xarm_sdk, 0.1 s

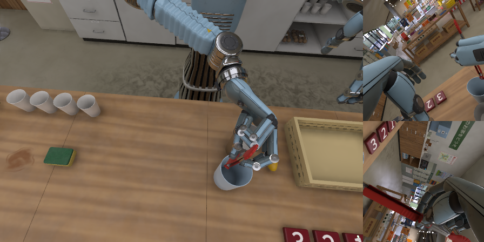R 769 23 336, 79 -50 -35, 55 84 4, 7, tips 16 77 127, 26 100 127, 7 100 127, -10 64 58, -22 62 51. L 605 199 438, 0 0 -100, -100 0 0, 108, tips 16 -23 126, 25 -155 127, 6 -155 127, -11 -156 122, -28 -156 103. Camera 886 -100 700, -46 -2 -89, -8 100 2
right.set_servo_cartesian([769.4, 23.0, 335.7, 173.6, 69.6, 140.8])
right.set_gripper_position(53)
right.move_thumb(15.8, 76.6, 126.6)
right.move_index(25.6, 99.5, 127.0)
right.move_middle(7.1, 100.0, 126.7)
right.move_ring(-10.0, 64.1, 57.7)
right.move_little(-21.8, 62.3, 50.8)
left.set_servo_cartesian([605.2, 199.4, 437.9, 180.0, 0.1, -90.0])
left.set_gripper_position(850)
left.move_thumb(16.1, -22.9, 126.4)
left.move_index(24.9, -155.2, 127.3)
left.move_middle(6.5, -155.1, 127.3)
left.move_ring(-11.3, -155.8, 122.5)
left.move_little(-27.9, -155.7, 103.1)

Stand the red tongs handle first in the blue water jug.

right.set_servo_cartesian([776.1, 50.4, 337.5, 179.1, 70.4, 148.9])
right.set_gripper_position(0)
right.move_thumb(16.6, 82.6, 124.7)
right.move_index(24.9, 95.7, 126.0)
right.move_middle(6.8, 96.4, 125.8)
right.move_ring(-10.4, 64.5, 57.7)
right.move_little(-20.5, 62.2, 50.8)
left.set_servo_cartesian([605.1, 199.9, 438.0, 179.9, 0.0, -90.0])
